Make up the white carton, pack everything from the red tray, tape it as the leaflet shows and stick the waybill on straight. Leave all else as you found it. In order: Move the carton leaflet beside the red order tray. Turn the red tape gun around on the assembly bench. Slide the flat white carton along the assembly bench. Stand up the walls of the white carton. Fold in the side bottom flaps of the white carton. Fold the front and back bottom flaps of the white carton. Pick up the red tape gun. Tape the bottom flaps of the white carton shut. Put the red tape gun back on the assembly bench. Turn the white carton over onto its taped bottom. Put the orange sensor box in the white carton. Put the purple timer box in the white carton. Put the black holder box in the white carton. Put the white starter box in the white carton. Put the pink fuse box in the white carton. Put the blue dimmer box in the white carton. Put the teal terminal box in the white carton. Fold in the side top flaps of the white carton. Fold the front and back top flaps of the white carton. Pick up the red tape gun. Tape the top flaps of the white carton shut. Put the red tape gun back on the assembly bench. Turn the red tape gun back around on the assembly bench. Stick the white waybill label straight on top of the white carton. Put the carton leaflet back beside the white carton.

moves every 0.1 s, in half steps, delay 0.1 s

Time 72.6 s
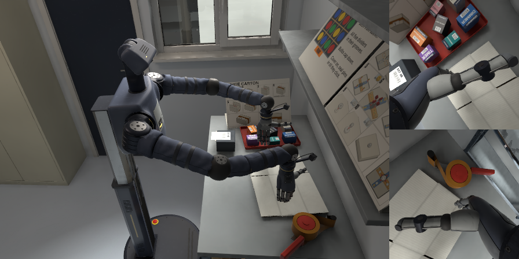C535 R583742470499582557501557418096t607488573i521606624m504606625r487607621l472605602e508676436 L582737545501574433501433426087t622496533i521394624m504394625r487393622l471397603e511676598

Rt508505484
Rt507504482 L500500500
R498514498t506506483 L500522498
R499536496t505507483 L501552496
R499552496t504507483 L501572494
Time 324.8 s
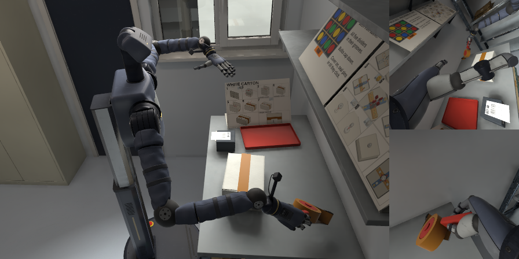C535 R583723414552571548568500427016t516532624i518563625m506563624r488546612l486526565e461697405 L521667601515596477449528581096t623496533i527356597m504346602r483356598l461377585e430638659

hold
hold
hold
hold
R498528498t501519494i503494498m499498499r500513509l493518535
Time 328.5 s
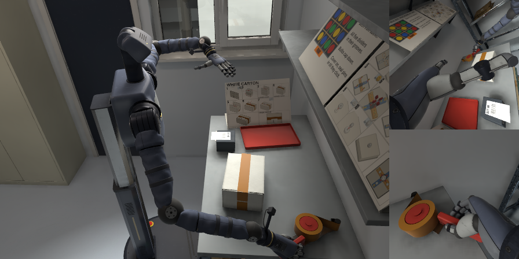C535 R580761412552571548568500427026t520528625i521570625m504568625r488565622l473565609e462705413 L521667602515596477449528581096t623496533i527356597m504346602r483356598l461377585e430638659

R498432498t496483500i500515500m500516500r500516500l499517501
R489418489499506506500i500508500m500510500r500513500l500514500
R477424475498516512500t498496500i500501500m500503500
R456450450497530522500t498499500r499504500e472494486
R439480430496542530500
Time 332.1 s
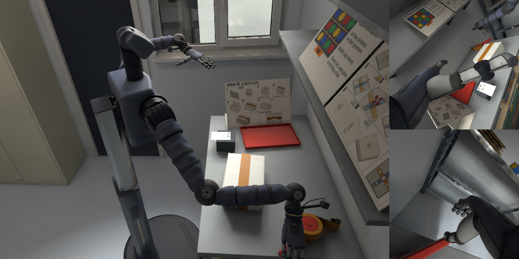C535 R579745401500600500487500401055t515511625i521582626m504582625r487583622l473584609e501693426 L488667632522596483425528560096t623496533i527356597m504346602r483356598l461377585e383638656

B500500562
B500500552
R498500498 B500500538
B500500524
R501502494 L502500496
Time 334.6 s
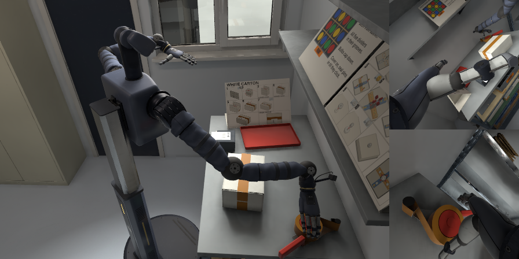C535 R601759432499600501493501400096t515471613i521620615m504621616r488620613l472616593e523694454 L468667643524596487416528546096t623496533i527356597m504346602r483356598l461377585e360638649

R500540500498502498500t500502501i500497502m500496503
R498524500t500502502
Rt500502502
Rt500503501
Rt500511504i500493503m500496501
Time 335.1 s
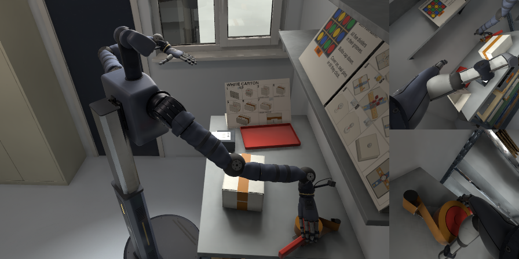C535 R601764432500600500492500400096t515475616i521618617m504619618r488619614l472616594e524694458 L468667643524596487416528546096t623496533i527356597m504346602r483356598l461377585e360638649

Rt500501500i500499500m501500500
Rt500499500i500501500
Rm500502500
hold
hold
R500498500i500498501m500498501r499498501l500499501
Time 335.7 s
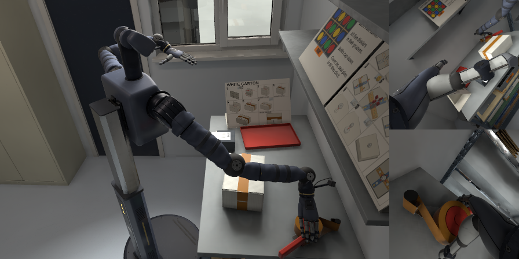C535 R601764432500600500492500400096t515476616i521618617m504619618r488619614l472616594e524694458 L468667643524596487416528546096t623496533i527356597m504346602r483356598l461377585e360638649

Rt500505503i500494504m500494504r499494504l500495504
hold
R500500500i500494503m500494503r500500499l500495504
Rt500500501i500493504m500494503r500502498l500495503
Rt500497498m500494503l500495503
Ri500500499l500496503
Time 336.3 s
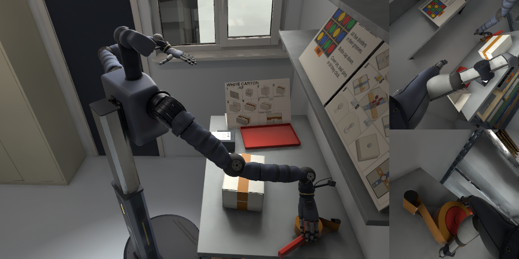C535 R601763432500600500492500400096t515479619i521612622m504610624r488618615l472608600e524694458 L468667643524596487416528546096t623496533i527356597m504346602r483356598l461377585e360638649

Rm500495501l500496503
Rm500495500
Rl500497502
Rm500494500l500498501
Rm500494500
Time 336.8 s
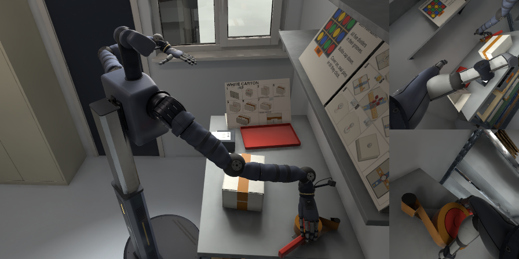C535 R601763431500600499492499400096t515477617i521610622m504603625r488619614l472603603e524694458 L468667643524596487416528546096t623496533i527356597m504346602r483356598l461377585e360638649

Rm500499500
Rt500515506i500488504m500496501r500498501l500497502
Rt501530508i499480506m500491501r500496502
Rt502541508i499474506m500486501r500495502
Ri499474505m500485500r500495502
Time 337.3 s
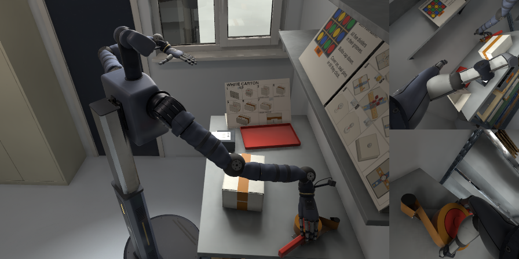C535 R601763432500600500492500400096t515483620i522607624m504601625r488616616l472599605e524694458 L467667643524596487416528546096t623496533i527356597m504346602r483356598l461377585e360638649

Ri499473505
Ri498474505
R500496500m501484500r500498501
R500480500
R500458498500492500500t499535504
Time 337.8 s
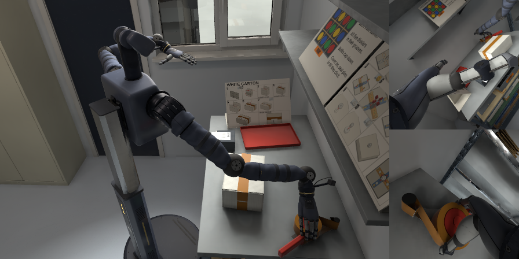C535 R601762432500600500492500400096t517483621i521608623m504601625r488613617l472599605e524694456 L468667643524596487416528546096t623496533i527356597m504346602r483356598l461377585e360638649

R494438497500480500500
R486444498500468500500
R482468498500456500500t496534504r500498501
R482490500500448502500
R484498500500446502500t495534504m501482500r500497501e452488435
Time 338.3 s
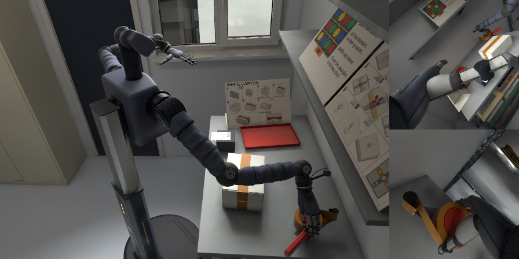C535 R598752432500600500525500403096t517482621i521609623m504602626r488613617l472599605e512695441 L468667643524596487416528546096t623496533i527356597m504346602r483356598l461377585e360638649

R486498500500448500500e454482438
R484496500500448500500e455480444
R482494500500448500500t495534504i500473506e456476448
R480494499500448500500e458472450
R482496498500448498500t495533504i499471506e459472454
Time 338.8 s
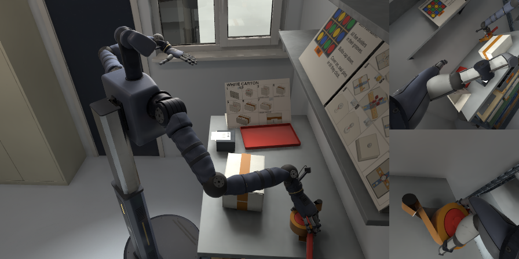C535 R594752432500600500567500426096t515483621i522607624m504602626r488613617l472599605e501689426 L468667643524596487416528546096t623496533i527356597m504346602r483356598l461377585e360638649

R482498498500448500500
R482498498500448500500
R482496500500448500500t496532504i499473505r500496502
R482496500500448500500
R480496497500448500500e482460471
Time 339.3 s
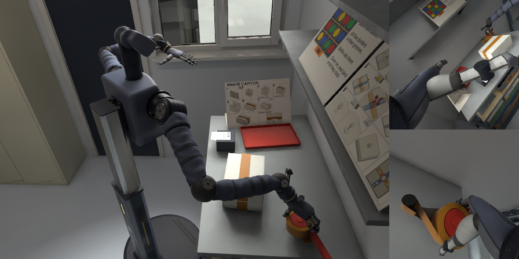C535 R590752431500600500593500462096t515482621i522607624m504602626r489613617l472599605e492681417 L468667643524596487416528546096t623496533i527356597m504346602r483356598l461377585e360638649

R480496497500448500500t496532504r499495502e487450472
R480496497500448500500e495454477
R482498498500448500500e492470485
R482498496500448500500t497531504r499494502e489492493
R482496496500448500500e488502496
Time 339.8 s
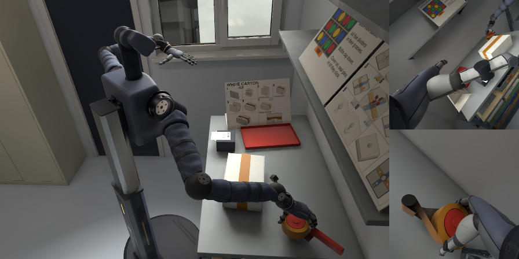C535 R585752431499600500600501510096t515482621i522607624m504602626r489613618l472599605e489673412 L468667643524596487416528546096t623496533i527356597m504346602r483356598l461377585e360637649

R480496495500448500500
R480496497500448498500
R482498498500446498500
R482498498500446500500t497530504
R482496498500446500500
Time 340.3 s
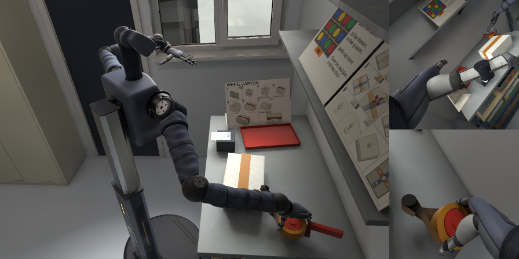C535 R580752429500600500581500559096t515482621i521607624m504602626r488613618l472599605e488678413 L468667643524596487416528546096t623496533i527356597m504346602r483356598l461377585e360638649

R482496498500446500500
R482496498500446500500
R486496498500460500500
hold
hold
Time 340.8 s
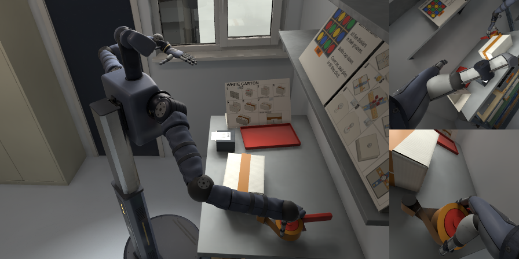C535 R576752429500600500554500584096t515482621i521607624m504602626r488613618l472599605e492680416 L468667643524596487416528546096t623496533i527356597m504346602r483356598l461377585e360638649

hold
R498528504
R497558506e514526520
R497556506e514526520
R502532502t498529504i499471505m501481500r498494502e508518513
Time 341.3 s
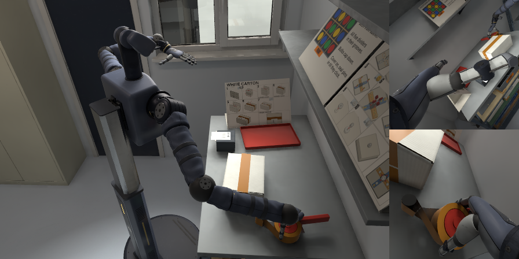C535 R576760430499600500554500584096t515482621i521607624m504602626r488613618l472599605e494684419 L468667643524596487416528546096t623496533i527356597m504346602r483356598l461377585e360637649

R500512502e503508504
R496512499e502506502
hold
hold
R502500498500500500500
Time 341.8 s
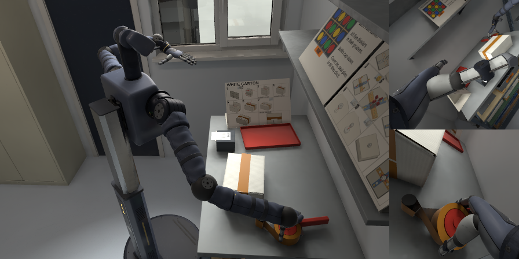C535 R576762430500600499554501584096t516482621i522607624m504601626r488612618l472599605e495684420 L467667643524596487416528546096t623496533i527356597m504346602r483356598l461377585e360638649

hold
hold
hold
hold
R500498500500500500500
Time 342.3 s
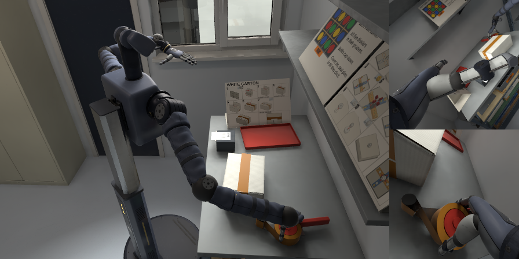C535 R577761430500600499554501584096t517482621i521607624m504601626r488612618l472599605e495684420 L468667643524596487416528546096t623496533i527356597m504346602r483356598l461377585e360638649

hold
Rt495530504i499470505
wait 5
Rt496526505i500475505m501484500r499495502
Rt498510503i500490503m500493500r500498501
Rt500499500i500501500m500501500r500501500
Rt500499499i500503499m500502500r500502498l500502499
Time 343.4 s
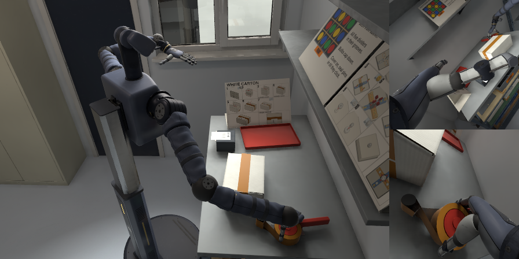C535 R577761430500600499554501584096t516479620i522606624m504601626r488612618l472599605e495684420 L468667643524596487416528546096t623496533i527356597m504346602r483356598l461377585e360638649

Rt500498499i500504498m500504500r500504497l500503499
R498500500t500498498i500505497m500505499r500505497l500504498
Rt499494496i499511493m500513494r500508495l500514490
Rt499496496i499513491m500512493r499509494
Rt499501499i500514490r499505497
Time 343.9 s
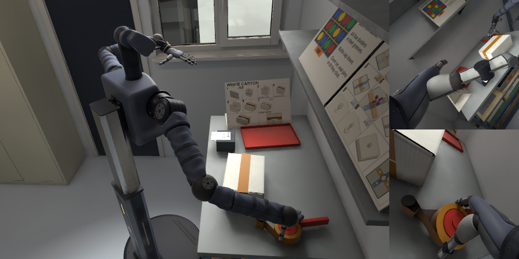C535 R577761430500600499554501584096t516473616i521616620m504614621r488621612l472609599e495684419 L468667643524596487416528546096t623496533i527356597m504346602r483356598l461377585e360638649

Rt499503501i500504496r499499501l499506495
Ri500498501r500495504l499504497
Ri500495503m500501500
R500498500r500497502
R498480500502500500500l500501499
